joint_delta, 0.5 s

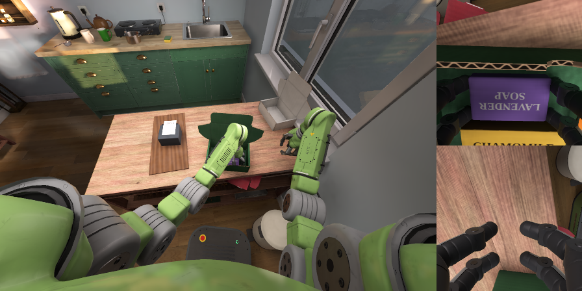R joints 16 -6 66 56 137 134 -63, 549 -299 913, 18 7 -98, -98 2 -18, 22, tips 19 -19 147, 18 19 147, -18 19 147, -18 -19 147. L joints -28 13 33 56 135 126 74, 511 -35 799, 0 0 -100, 0 100 0, 76, tips 19 46 147, 18 -46 147, -18 -46 146, -18 46 146. Torso joints 699. Base. Camera 105 5 1535, 57 5 -82, 9 -100 0

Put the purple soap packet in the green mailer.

R500501500500500500500499t500500500i500500500m500500500r500500500 L500502498500502496502512t500505500i500495500m500494500r500505500 B500500500
